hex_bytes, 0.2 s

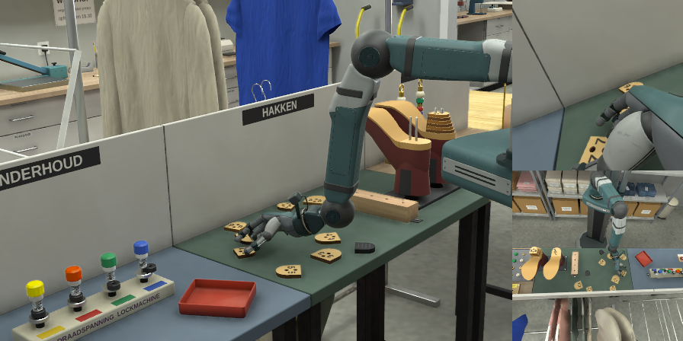R -52 613 1520, -83 50 -25, -30 0 96, 41, tips 15 9 124, 15 85 126, 7 43 74. Base. Camera 1440, -1 28 96, 100 4 0

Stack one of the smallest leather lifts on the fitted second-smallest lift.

7C18098158008008009EB80083F80080C7CC800800800800800800800
